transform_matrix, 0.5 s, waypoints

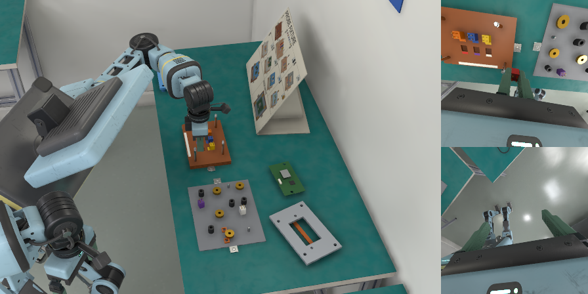R 328 -281 347, 0 0 -100, 0 -100 0, 110. L 356 398 112, 1 0 -100, 36 -93 1, 15. Base. Camera 785 -789 1337, -21 68 -70, 96 29 0
right matrix: 1.000 0.000 0.001 0.328 0.000 -1.000 0.001 -0.281 0.001 -0.001 -1.000 0.347; gripper: 0.110
left matrix: 0.932 0.362 0.005 0.356 0.362 -0.932 -0.004 0.398 0.003 0.006 -1.000 0.112; gripper: 0.015
base: 0.000 0.000 0.000

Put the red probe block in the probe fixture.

right matrix: 1.000 0.000 0.001 0.328 0.000 -1.000 0.000 -0.281 0.001 0.000 -1.000 0.347
left matrix: 0.897 0.442 0.003 0.315 0.442 -0.897 0.004 0.508 0.005 -0.003 -1.000 0.095; gripper: 0.000
